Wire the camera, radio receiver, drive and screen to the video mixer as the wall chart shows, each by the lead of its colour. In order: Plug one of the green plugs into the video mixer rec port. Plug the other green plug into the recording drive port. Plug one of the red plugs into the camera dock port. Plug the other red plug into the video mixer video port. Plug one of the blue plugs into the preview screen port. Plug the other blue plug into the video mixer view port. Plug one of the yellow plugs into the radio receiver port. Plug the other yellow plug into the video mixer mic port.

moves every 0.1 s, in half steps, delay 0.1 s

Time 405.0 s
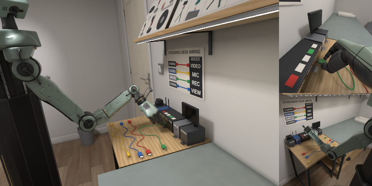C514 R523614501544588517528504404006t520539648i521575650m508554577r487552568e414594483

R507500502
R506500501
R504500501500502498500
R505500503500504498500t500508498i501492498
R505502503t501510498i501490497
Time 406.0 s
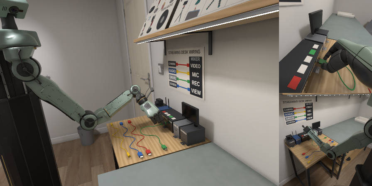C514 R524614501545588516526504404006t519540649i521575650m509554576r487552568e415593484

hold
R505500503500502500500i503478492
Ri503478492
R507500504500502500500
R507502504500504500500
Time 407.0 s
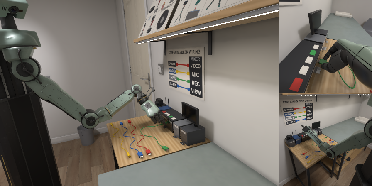C514 R525614502545588513522504403004t517541648i521575650m509554576r487552568e417591485

R510502508501502498500
R510504508501502498500t508520494
R512504507500502500500
R514502507500502500500
R514502507
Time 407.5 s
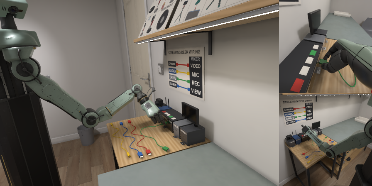C514 R526614502546588512519504402004t517541648i521575650m509554576r487552568e418591486

R514504507
R514504505t504521493
hold
hold
R509504504t504515495i503484495
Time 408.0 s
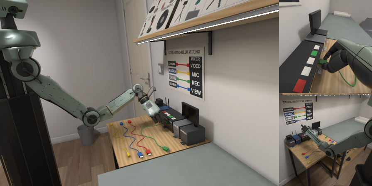C514 R527614502546588512519504402004t516541648i521575650m509554576r487552568e419590487

R507504502t502505499i501494499
Rt501500500i500501500
R502504501500500500500t501499500
R498500499t501499500
R489490497i500501500
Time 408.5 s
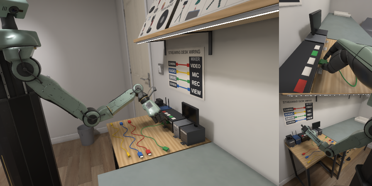C514 R527614503546588512519504402007t516539648i521577650m509554576r487552568e419590487

R473476490499494502500t500498500i499503500
R459468483498484507500t501493500i499505500m500499503r500499503
R455476476492472510500t502494500i499503500m500497505r500499506
R459488469487462514500i500501500m499499509r500499506
R478498460482458513500t502499501m499500508r500499507
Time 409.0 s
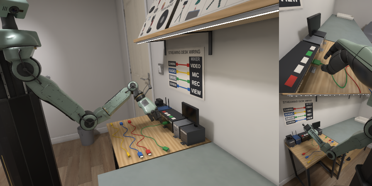C514 R517608498538591515534501406014t518533648i520581650m509552580r487551572e411596481

R496500458478456510500m500500505r500499505
R506502455475454508500t501500500m500499504r500498505
R508502457475454508500m500500503
R508502457475456506500
R508502457475454506500m500501502
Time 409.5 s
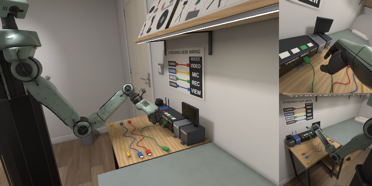C514 R516609487525596509568489428014t519533649i520581650m508551588r487548579e408599474

R510502456475454506500
R508502457475454506500
R506502457475454508500
R508502457475454508500
R508502457475454506500
